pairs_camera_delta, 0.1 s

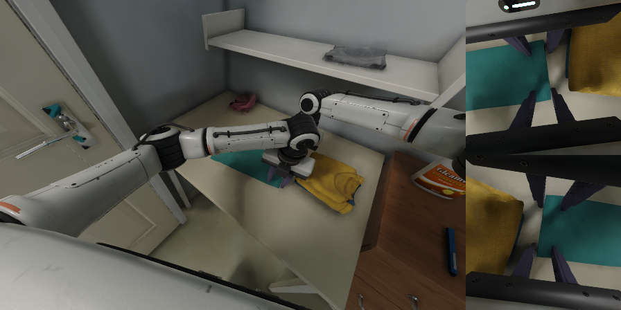R 211 25 610, -3 65 76, -87 -39 30, 37. L 154 92 548, 3 55 84, 87 39 -29, 37. Base. Head 14 49. Camera 1287, 0 -66 -75

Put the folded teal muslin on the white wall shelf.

R: position x=-3 y=+3 z=+4 rotation rx=+0.0 ry=-1.1 rz=+0.3 grip=-5 | L: position x=+0 y=+1 z=+3 rotation rx=+0.0 ry=-0.4 rz=+0.3 grip=-8 | base forward=+0 left=+0 turn_left=+0.0 | head pan=-0.1 tilt=-0.1
